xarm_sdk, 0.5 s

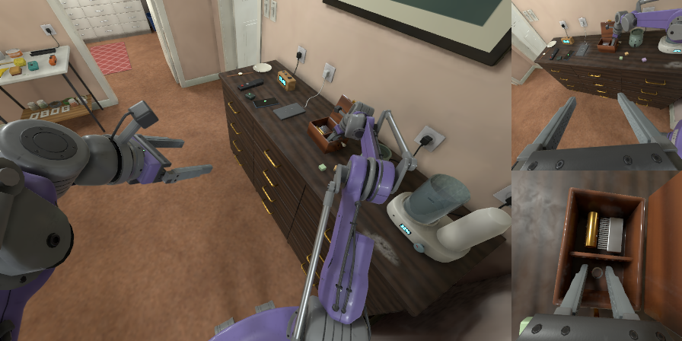R 580 -636 37, 38 -2 -93, 2 -100 3, 34. L 350 -5 406, 46 -60 -66, -87 -46 -18, 80. Camera 28 -27 727, 58 -22 -79, -36 -93 0
right.set_servo_cartesian([579.7, -636.0, 36.6, 178.2, -22.2, 1.9])
right.set_gripper_position(357)
left.set_servo_cartesian([350.2, -5.3, 405.7, -164.5, -47.0, -73.2])
left.set_gripper_position(850)

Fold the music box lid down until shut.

right.set_servo_cartesian([579.6, -636.0, 46.7, 178.1, -22.2, 1.9])
